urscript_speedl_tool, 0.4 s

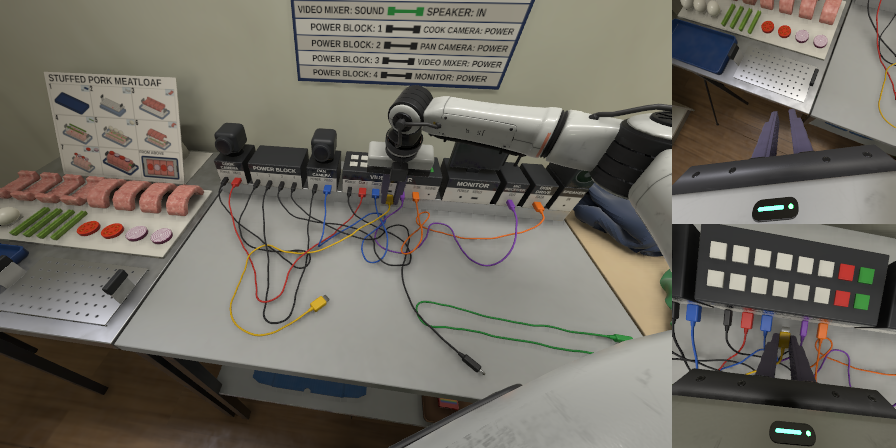R 137 431 525, 4 96 27, 99 0 -14, 19. L -475 338 141, -18 87 47, 93 0 36, 20. Base. Head -22 45. Camera 504, 0 71 71, 100 0 0

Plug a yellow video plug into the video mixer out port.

speedl(in_tool([0.015, -0.003, 0.009, 0.00, 0.00, 0.00]), a=5) # right
rq_move(255) # right
speedl(in_tool([0.000, 0.000, 0.000, 0.00, 0.00, 0.00]), a=5) # left
rq_move(216) # left
set_base([0.000, 0.000, 0.000])
set_head([0.00, 0.00])
